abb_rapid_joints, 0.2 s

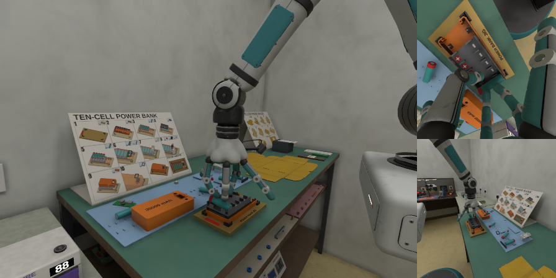R joints -10 17 128 0 35 -73, 457 68 78, 0 0 -100, 13 99 0, 26, tips 0 -21 147, 112 -36 130, 13 18 147, -12 17 146, -112 -36 129. Torso joints 647. Base. Camera 221 526 305, 53 -83 -16, -84 -54 3
MoveAbsJ [-9.5,16.9,128.4,0.1,34.7,-73.3], vmax, fine, tool0;
g_MoveTo 26.4;
Set_thumb [0.0,-21.2,146.9];
Set_index [112.4,-36.3,129.6];
Set_middle [12.6,17.5,147.0];
Set_ring [-12.4,16.7,145.9];
Set_little [-112.1,-36.5,129.3];
Set_torso [646.8];
Set_base [0.0,0.0,0.0];

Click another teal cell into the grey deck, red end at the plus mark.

MoveAbsJ [-9.6,18.0,128.4,0.1,33.5,-73.3], vmax, fine, tool0;
g_MoveTo 26.5;
Set_thumb [0.0,-21.5,146.1];
Set_index [112.6,-36.3,129.4];
Set_middle [12.6,17.4,147.0];
Set_ring [-12.0,16.5,146.2];
Set_little [-113.1,-36.5,129.4];
